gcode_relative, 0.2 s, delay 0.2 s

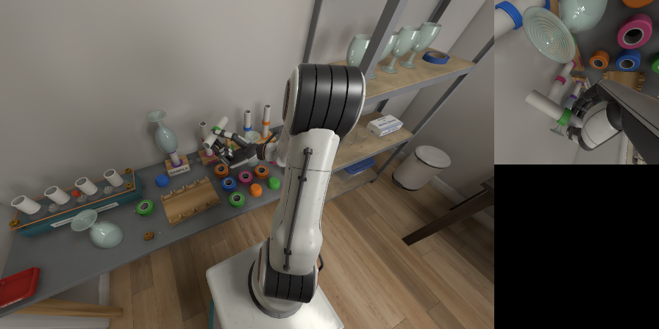R 597 -17 242, 66 63 41, 22 36 -91, 26, tips 21 43 176, 33 90 178, 9 90 178, -14 61 79, -31 59 72. Base. Camera 11 122 763, 58 -28 -76, -44 -90 0

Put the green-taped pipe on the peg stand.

G91 G1 X7.7 Y-9.0 Z2.7 A5.7 B4.4 C-3.8 S11.5
